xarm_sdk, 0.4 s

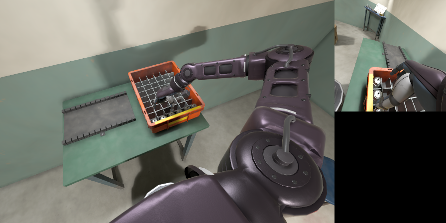R 419 -221 162, -19 17 -97, 68 73 -1, 46, tips 13 0 105, 13 79 106, 6 38 57, -9 35 51, -18 34 46. Base. Head -33 56. Camera 110 -42 662, 47 -30 -83, -55 -84 0
arm.set_servo_cartesian([418.6, -221.5, 162.3, -179.4, -14.8, 136.8])
arm.set_gripper_position(489)
arm.move_thumb(13.4, -0.4, 104.9)
arm.move_index(13.0, 79.4, 105.8)
arm.move_middle(5.6, 37.7, 57.3)
arm.move_ring(-8.7, 35.4, 50.6)
arm.move_little(-18.3, 33.6, 46.0)
base.move(0.0, 0.0, 0.0)
head.move(-33.2, 55.9)

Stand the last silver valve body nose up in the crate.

arm.set_servo_cartesian([379.4, -273.5, 220.5, -179.4, -15.1, 136.9])
arm.set_gripper_position(637)
arm.move_thumb(12.9, -10.4, 103.4)
arm.move_index(13.0, 89.4, 103.8)
arm.move_middle(5.6, 36.6, 62.6)
arm.move_ring(-8.6, 34.3, 54.6)
arm.move_little(-17.9, 32.9, 49.9)
base.move(0.1, 0.2, 0.0)
head.move(-33.0, 55.9)
